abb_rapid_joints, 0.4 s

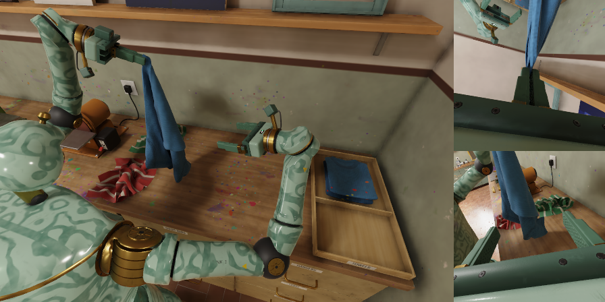R joints 64 71 -7 90 -74 107 -77, 470 -360 332, 25 93 -26, 96 -26 0, 100. L joints 118 -5 -23 74 109 -109 -137, 491 -92 526, 30 -88 -37, 94 33 -2, 3. Torso joints 218. Base. Camera -17 -499 738, 70 22 -68, 29 -96 -1
T_ROB_R: MoveAbsJ [64.3,71.2,-6.8,89.7,-73.7,106.7,-76.9], vmax, fine, tool0;
T_ROB_R: g_MoveTo 99.7;
T_ROB_L: MoveAbsJ [118.4,-4.8,-23.0,74.4,108.9,-109.0,-136.5], vmax, fine, tool0;
T_ROB_L: g_MoveTo 3.1;
Set_torso [218.2];
Set_base [0.0,0.0,0.0];

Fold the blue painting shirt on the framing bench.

T_ROB_R: MoveAbsJ [64.2,71.3,-6.8,89.7,-73.6,106.7,-76.9], vmax, fine, tool0;
T_ROB_L: g_MoveTo 6.0;
